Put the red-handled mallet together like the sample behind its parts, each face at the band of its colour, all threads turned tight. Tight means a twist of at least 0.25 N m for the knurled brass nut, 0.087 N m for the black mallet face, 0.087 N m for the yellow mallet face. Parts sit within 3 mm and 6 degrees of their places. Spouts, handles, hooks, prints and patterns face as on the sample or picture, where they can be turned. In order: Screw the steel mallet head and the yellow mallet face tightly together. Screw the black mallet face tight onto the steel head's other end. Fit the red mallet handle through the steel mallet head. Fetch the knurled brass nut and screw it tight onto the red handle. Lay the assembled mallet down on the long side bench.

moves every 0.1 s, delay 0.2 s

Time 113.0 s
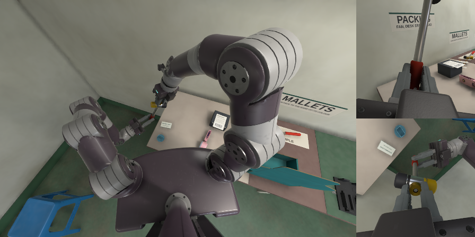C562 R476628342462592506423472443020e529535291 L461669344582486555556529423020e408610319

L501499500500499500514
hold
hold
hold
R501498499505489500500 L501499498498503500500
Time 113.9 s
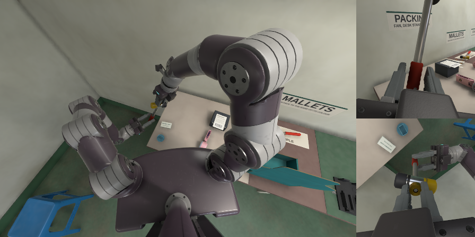C561 R476628342462592506442481421020e529535291 L461669344587488548550526417034e408607320

R501499499520452498500 L502499499494516501500
R501498499520453498500 L502499498493516501500
R501498499520453498500 L503499498494516502500
R502499499515463498500 L502499498495512501500
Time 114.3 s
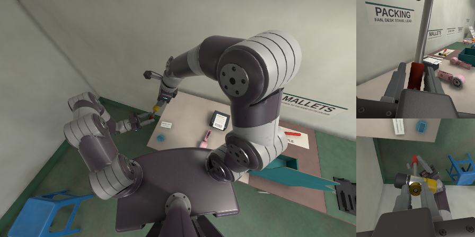C562 R476629342462592506509510401020e529536290 L462669344596493527528517406034e409605323

R502498499507482499500
R501498499 L501499499500501500500
hold
L501499499500500500466
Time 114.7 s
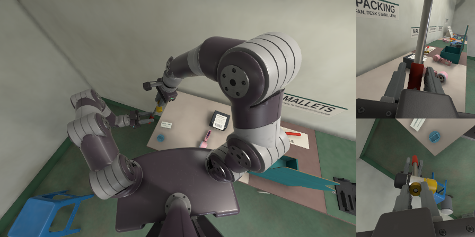C562 R476628342462592506549526417020e529536290 L462669344599495514514512402034e411604324

hold
hold
hold
hold
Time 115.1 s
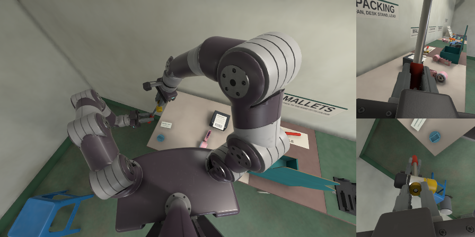C562 R476628342462592506549526417020e529536290 L462669344599495514514512402020e411604324

hold
hold
hold
R502498498
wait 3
R501498499500500500516
hold
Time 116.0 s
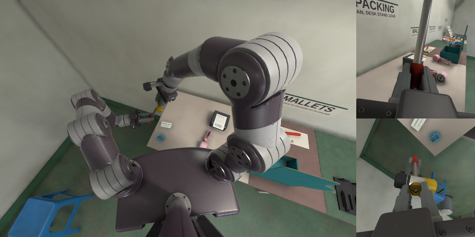C562 R476628342462592506549526417020e529536290 L462669344599495513514512402020e411604324

hold
hold
R502498498 L503500506501496501500
R503496498 L505502520502488503500
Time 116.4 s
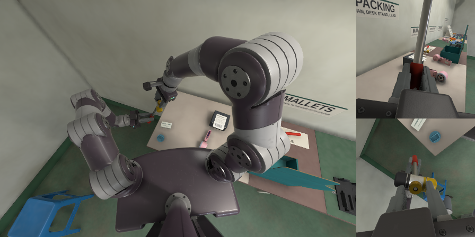C562 R476628342462592506549526417036e529536290 L462669344599496514515512402020e411604324

R505492499 L506503531502481506500
R507487500 L505504535501476508500
R508485503501499500500 L503506534499475510500
R508486507502499499500 L501509529498476511500
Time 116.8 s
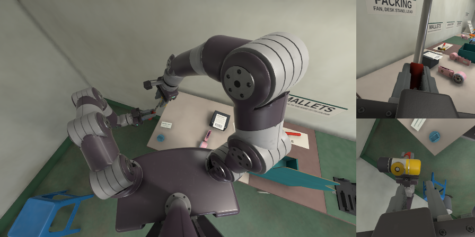C562 R478625342462592506549526417036e531535288 L464671356592504538537515409020e414601325

R507490513503499498500 L500511523496477513500
R505495517503499497500 L500514517494478514500
R504498519504499497500 L501515509493481516500
R503500519504499498500 L502515502492483518500
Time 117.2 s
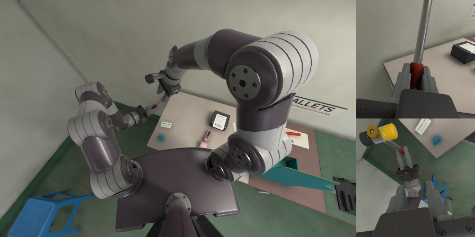C562 R480621348465593509551528419036e531535289 L464678367567528568566520427020e423594326

R503501518504499498500 L504514496491485520500
R503501518505500498500 L507511491490487521500
R504501519505499497500 L510503490491488522500
R503500519505499497500 L513493491494488524500
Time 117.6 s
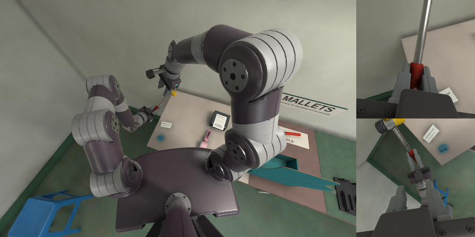C562 R481621357468594515553531421036e529536293 L465684365538556574573531439020e440584326

R503501519504499498500 L517482497496487523500
R503501519504499498500 L522470504498483520500
R503500519505499497500 L530470509498476512500
R503500519505499497500 L539481510495469501500
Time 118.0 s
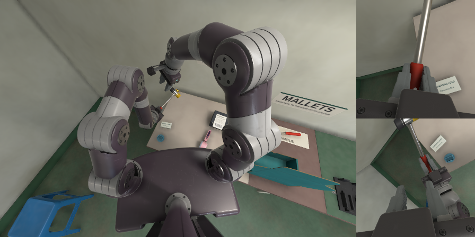C562 R482622366471594519556533424036e527538298 L472676366498568573573551454020e467569318

R502501519504499498500 L545501508492469491500
R502501519504499498500 L546521504491474486500
R501501519505499497500 L544533502492479484500
R501501519505499497500 L541537501494483483500
